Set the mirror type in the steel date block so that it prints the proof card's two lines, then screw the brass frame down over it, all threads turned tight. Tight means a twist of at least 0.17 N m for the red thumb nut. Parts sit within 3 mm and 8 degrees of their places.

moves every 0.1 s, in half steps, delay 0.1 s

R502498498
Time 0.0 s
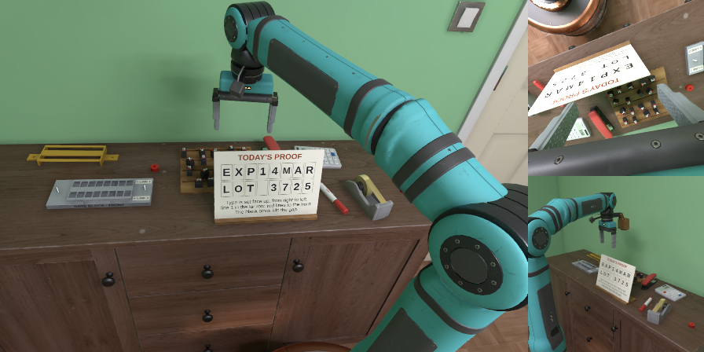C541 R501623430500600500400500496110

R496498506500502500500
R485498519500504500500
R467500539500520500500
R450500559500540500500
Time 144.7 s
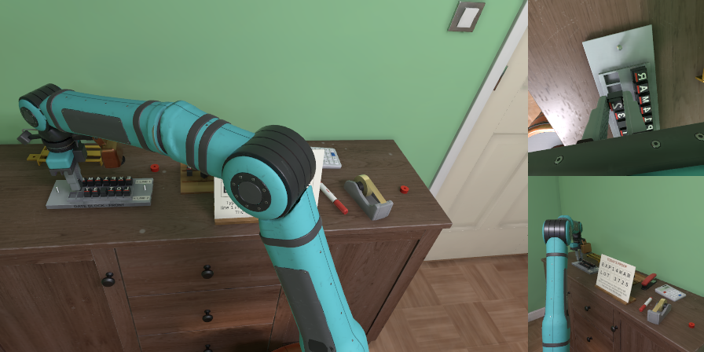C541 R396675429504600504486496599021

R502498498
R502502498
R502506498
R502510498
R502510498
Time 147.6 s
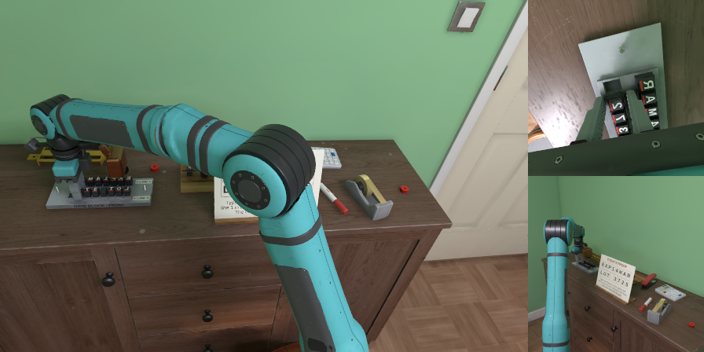C541 R396682429500600500486500599031

R514426502500488500500
R527402508500474500500
R552402518500454500500
R570418527500436500500
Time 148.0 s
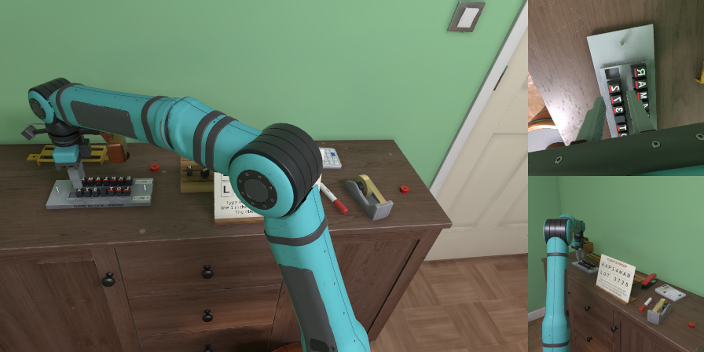C541 R399670430500600500477500597031

R586442534500424500500
R593462536500420500500
R598476537502420501500
R600484536503418500500
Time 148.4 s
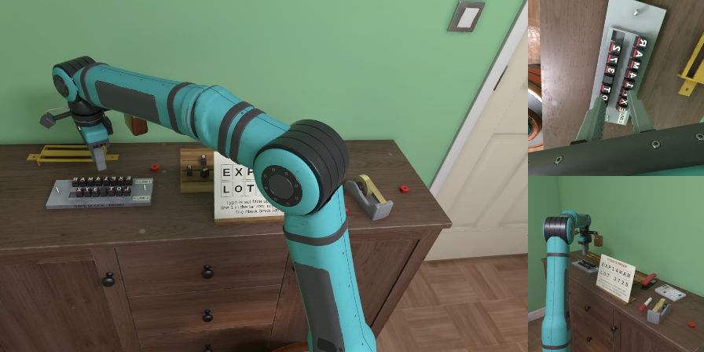C541 R413661436500600499438501578031

R601490537503418500500
R600496538502418499500
R599496539500420500500
R600498539500420500500
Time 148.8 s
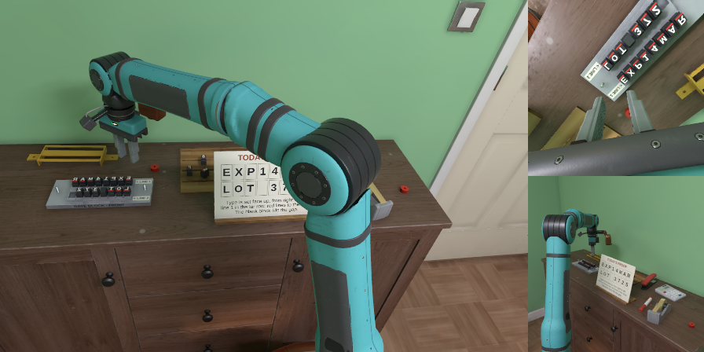C541 R430660442500600500408500540031

R601496537500418500500
R599498538502418500500
R599498537502418500500
R600500537502420500500
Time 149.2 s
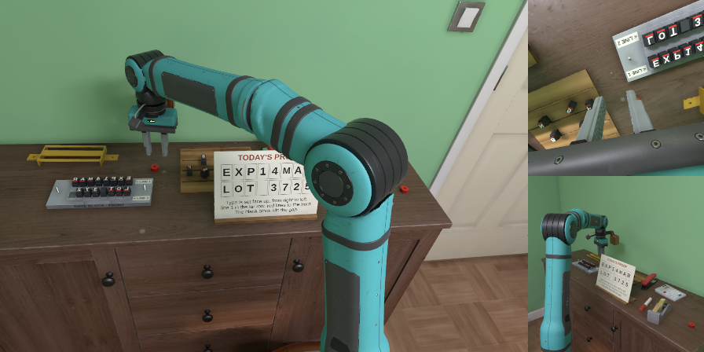C541 R447660449500600500400500493031

R600508538500420500500
R598514538500420500500
R591532536501422498500
R583546531501426498500
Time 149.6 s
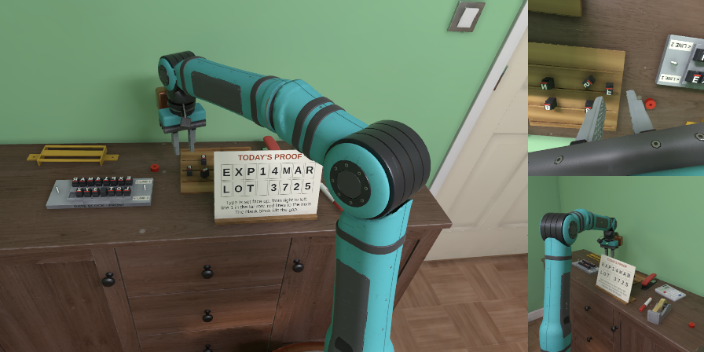C541 R463662456500600499415499448031

R567562523501442498500
R546568517500460500500
R527560508501478501500
R513544502
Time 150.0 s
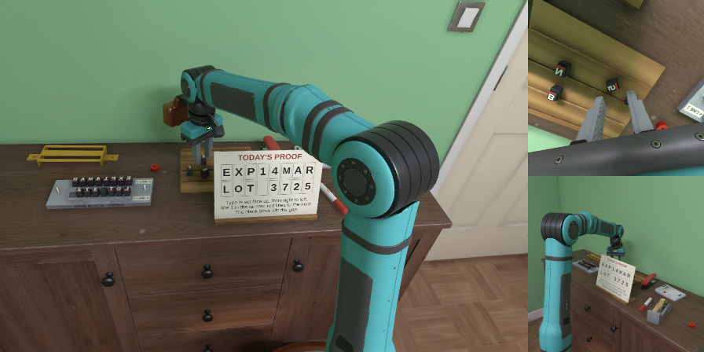C541 R474673460500600500436500423031

R504524499
R502508499
hold
hold
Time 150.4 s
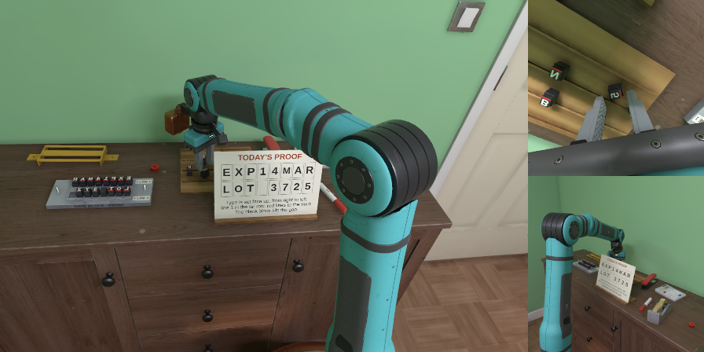C541 R475677461500600500439500421031

R503506498
R502516499
R502524499
R502526499
R502522499
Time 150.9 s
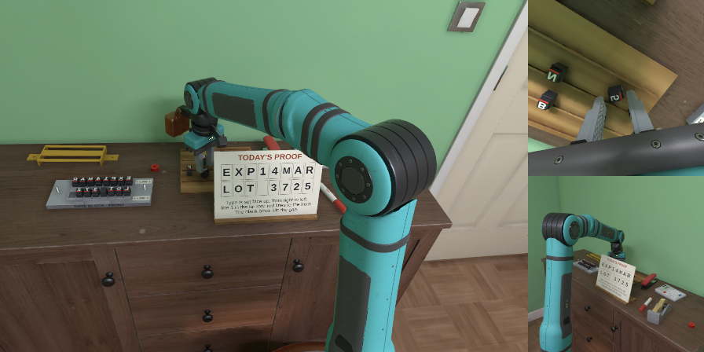C541 R475679461500600500438500421031

R502518499
R502510499
hold
R500500497
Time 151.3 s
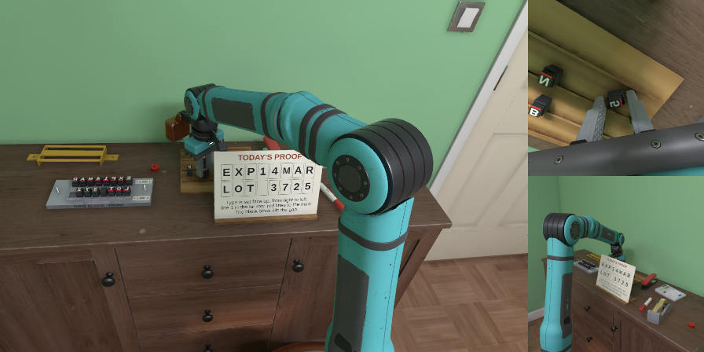C541 R475683461500600500438500421031

R500498497500500500469
hold
hold
hold
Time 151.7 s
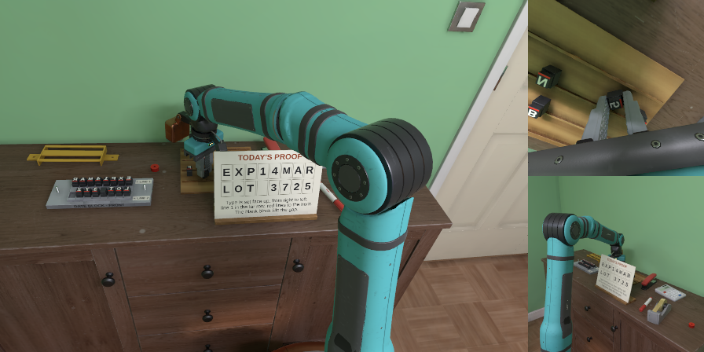C541 R475684460500600500438500421021

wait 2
R503480498
R502460499
R496426495500498500500
R484400492500494500500
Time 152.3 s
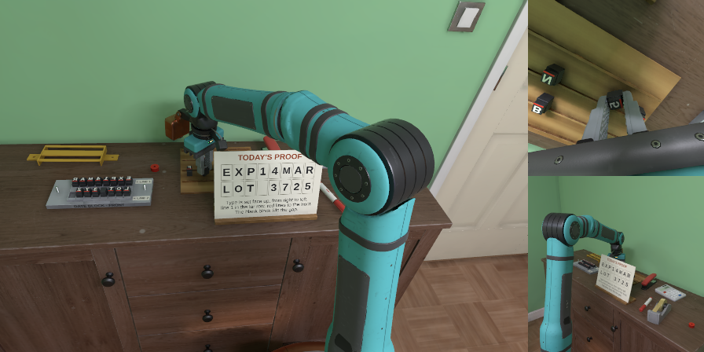C541 R475682460500600500438500421021

R454392480502486499500
R422402467502476499500
R391430456500468497500
R374456450501464497500
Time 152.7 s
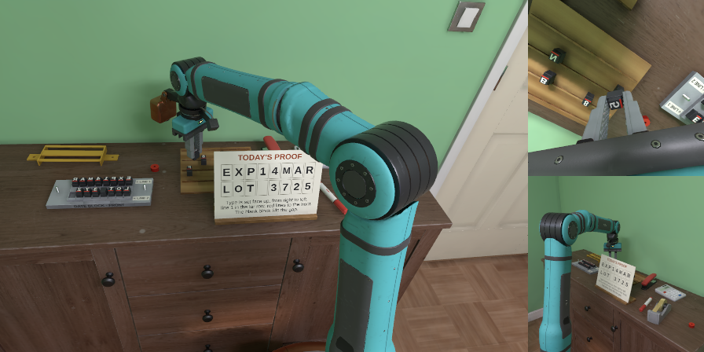C541 R466664457501600501446501416021

R365476446502462499500
R364488443502462499500
R364494443502462499500
R364498443502462499500
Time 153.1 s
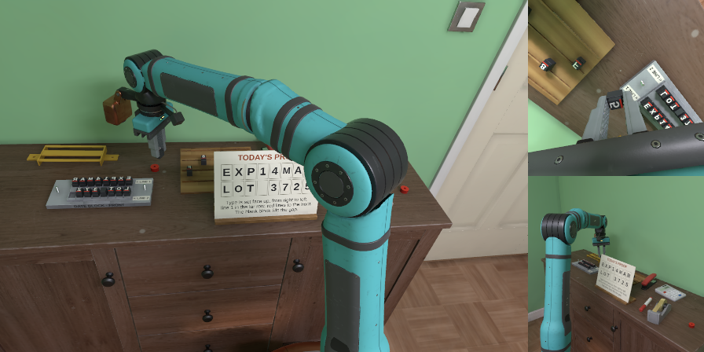C541 R443660448502600502466503406021

R362500444501462497500
R361500444501462498500
R362502444500462498500
R365508447500462498500
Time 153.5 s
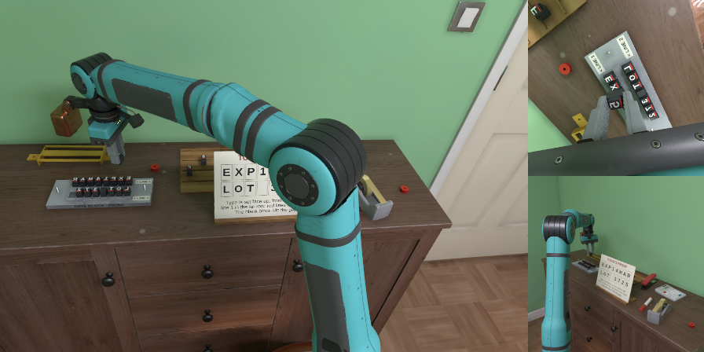C541 R419660439504600504489504401021

R375522448500464498500
R387538453500470498500
R415554464500478500500
R444562476500486500500
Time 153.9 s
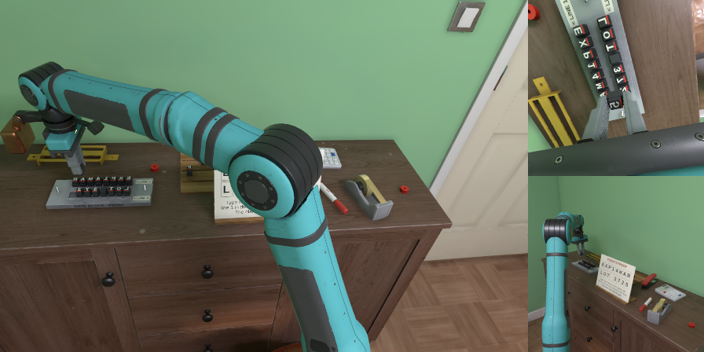C541 R397665430505600505509504401021

R473556487
R489542493500496502500
R499522496
R502508498
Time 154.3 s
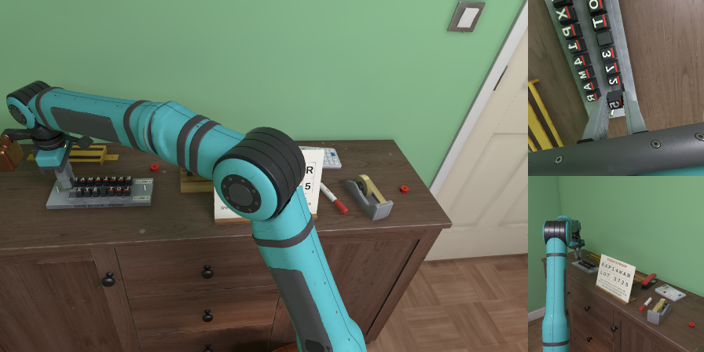C541 R392674428504600505514504401021

hold
hold
R500498498
R502502498
R502506498
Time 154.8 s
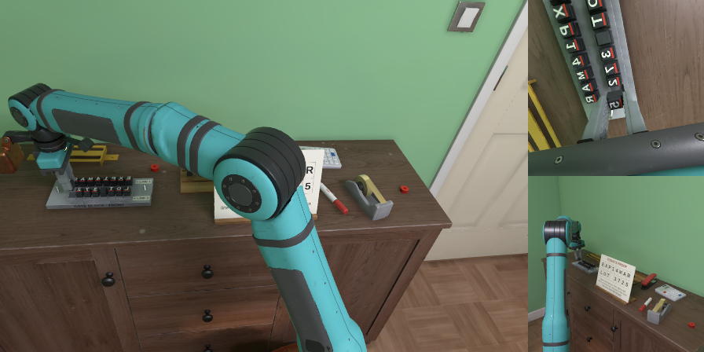C541 R392675428504600505514504401021

R502510498
R500510498
R500512498
R502512498
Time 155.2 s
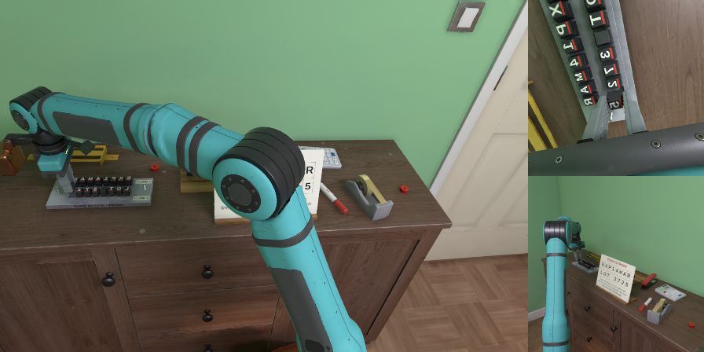C541 R392677428504600505514504401021

R502512498
R502510498
R502508498
R502506498
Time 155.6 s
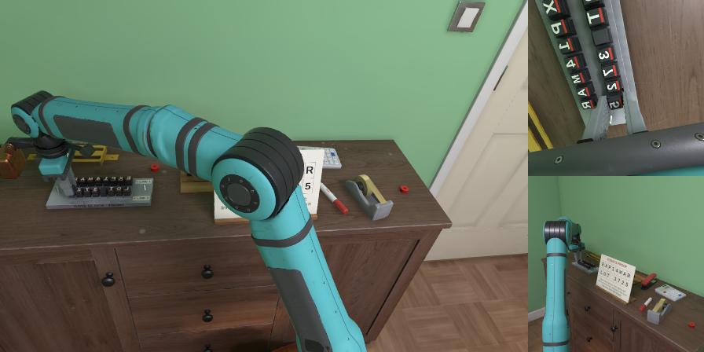C541 R392680428504600505514504401021

R501504496
hold
R499498494
R501498496
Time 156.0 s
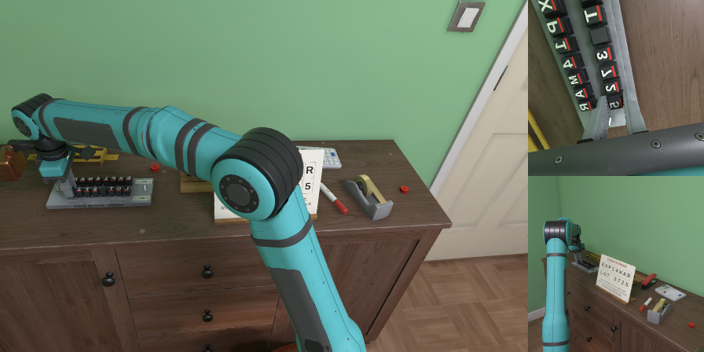C541 R391681428504600505514504401021

R500500498497500504500
R502504498493500505500
R502506500491500507500
R504506501
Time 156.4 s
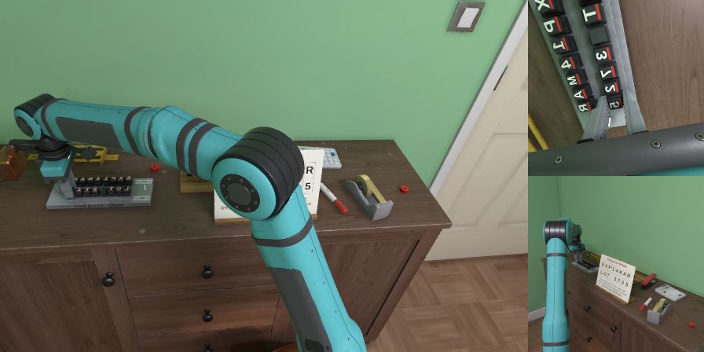C541 R391681428502600503514503401021

hold
hold
hold
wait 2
R502496498500500502510
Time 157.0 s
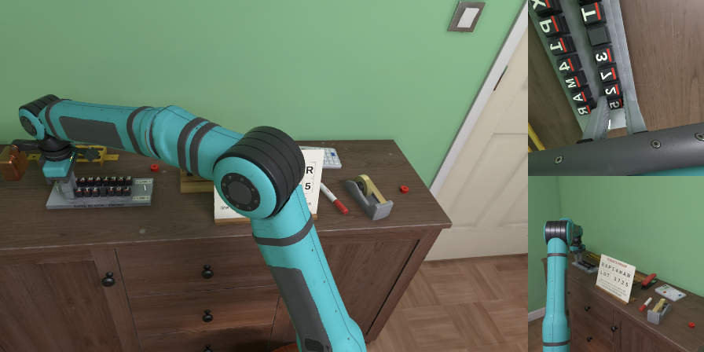C541 R392682428501600501514500401021

hold
hold
hold
R500490498
R500476498
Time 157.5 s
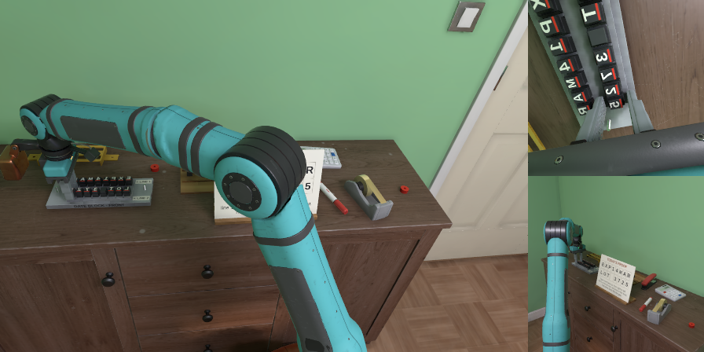C541 R392682428500600500514500401031

R500450502
R496418512
R489398533500502500540
R477400565500502500540
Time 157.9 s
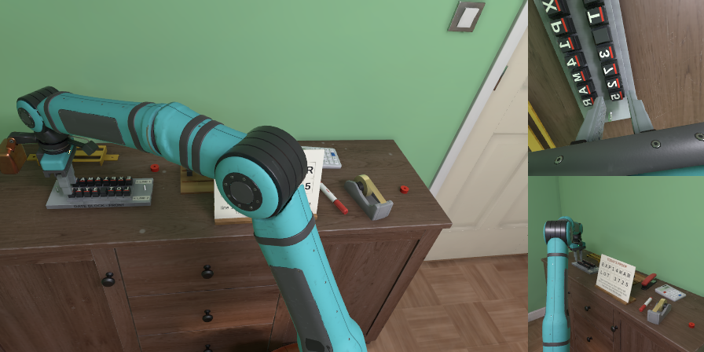C541 R391676429500600500514500401031

R466420596500502498540
R458446619500502498540
R452474631500502500525
R450500637500502500500
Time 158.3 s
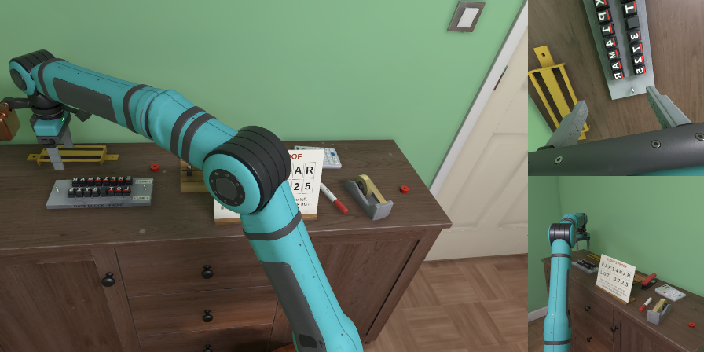C541 R386661443500600500513500401093

R453526631500502500500
R459552616500502500500
R469570589
R481578558502502500500
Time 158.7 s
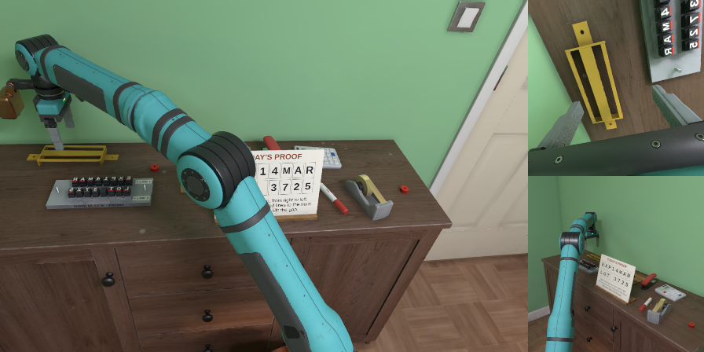C541 R378664465501600500512500401096

R489570529
R497554512
R500534502
R502516500
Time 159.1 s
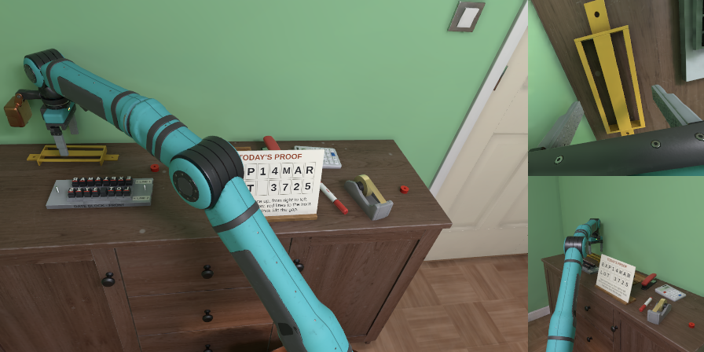C541 R375677473501600500511500401096

hold
hold
R502498498
hold
R502500498
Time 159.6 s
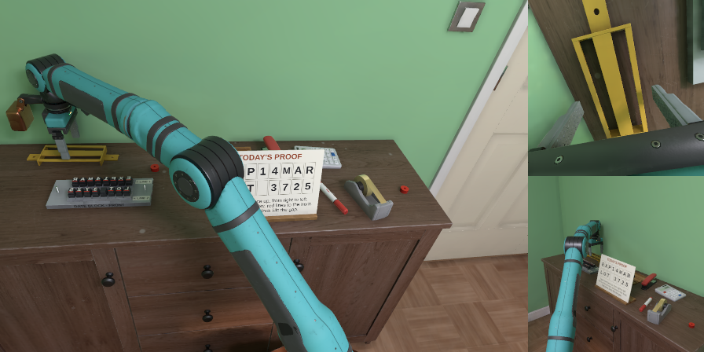C541 R375679473501600500511500401096

R502502498
R500506498
R500510498
R500510498
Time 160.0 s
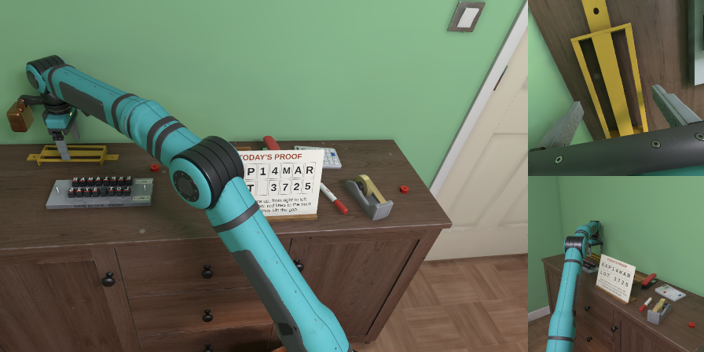C541 R375680473500600500511500401096

R502512498
R502510498
R502510498
R502510498
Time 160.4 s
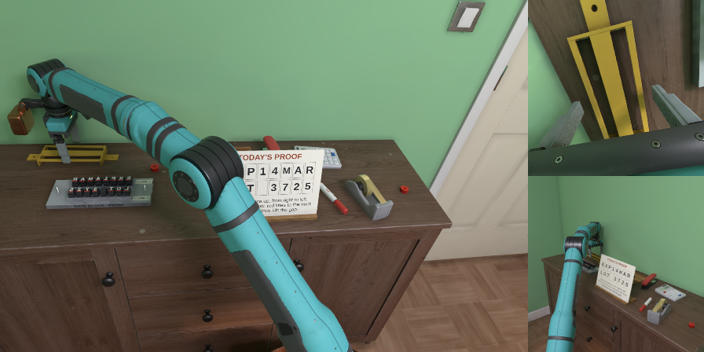C541 R375683473501600500511500401096

R502512498
R502510498
R502510498
R502506498
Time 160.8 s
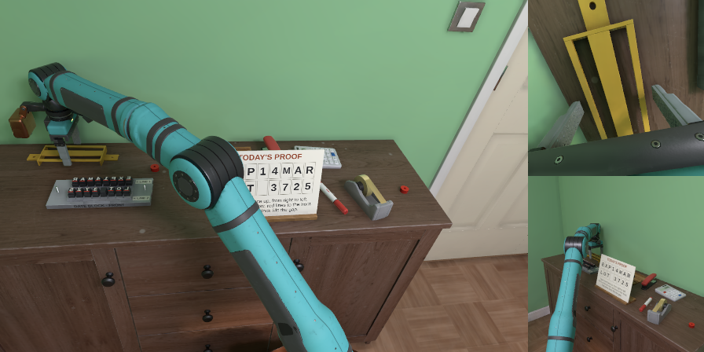C541 R375685473501600500511500401096

hold
hold
R500496498500500502460
R500496498500500500460
